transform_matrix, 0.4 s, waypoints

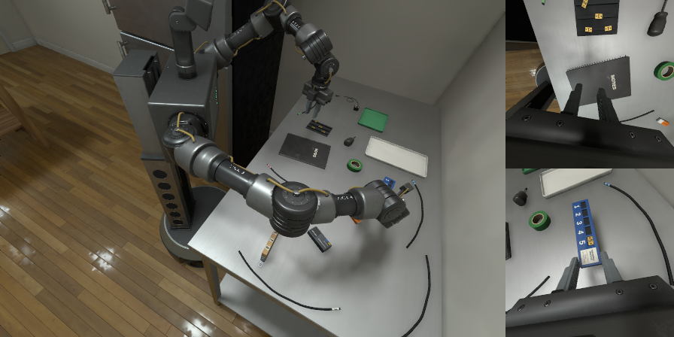R 741 -337 960, 43 56 -71, 79 -62 -1, 39. L 536 41 1062, 0 0 -100, 65 -76 0, 28. Base. Camera 243 -776 1639, 5 65 -76, 100 -1 6
right matrix: 0.441 0.786 0.433 0.741 0.553 -0.618 0.559 -0.337 0.707 -0.007 -0.707 0.960; gripper: 0.039
left matrix: 0.758 0.652 0.005 0.536 0.652 -0.758 0.000 0.041 0.004 0.003 -1.000 1.062; gripper: 0.028
base: 0.000 0.000 0.000

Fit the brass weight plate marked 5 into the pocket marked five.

right matrix: 0.425 0.797 0.430 0.766 0.566 -0.604 0.561 -0.368 0.707 0.005 -0.707 0.931; gripper: 0.029
left matrix: 0.758 0.652 0.004 0.536 0.652 -0.758 -0.001 0.041 0.003 0.003 -1.000 1.062
